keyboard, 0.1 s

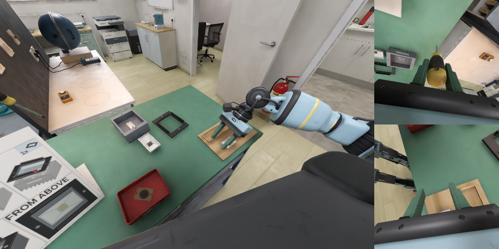R 129 414 298, -53 80 -29, -48 1 88, 52. L -555 181 302, 0 94 33, -83 -18 53, 33. Base. Head -18 47. Camera 499, 0 73 69, 100 0 0

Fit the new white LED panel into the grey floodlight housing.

R> d20 f2 w12 q3 L> x33
